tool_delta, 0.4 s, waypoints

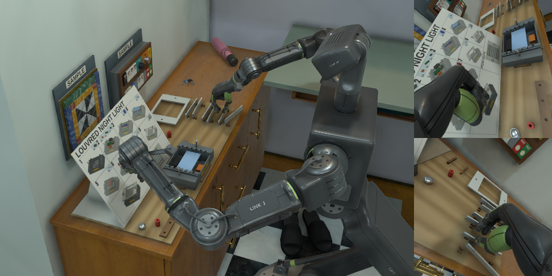R 72 1106 1640, 0 100 -1, -94 0 33, 7, tips 15 36 124, 24 58 126, 6 58 125, -10 41 66, -21 39 60. L -186 1037 1154, 0 100 0, 18 0 -98, 0, tips 21 -44 80, 18 -46 124, 6 -44 74, -10 -40 66, -23 -39 60. Base. Camera 1181, 1 61 80, 100 -2 0

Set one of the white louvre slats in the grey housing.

R464498509500500500500i500500499m500500500r500500500l500500500 L500500500500500500500t501499500i500498500m500501500r500500500l500500500 B500500500
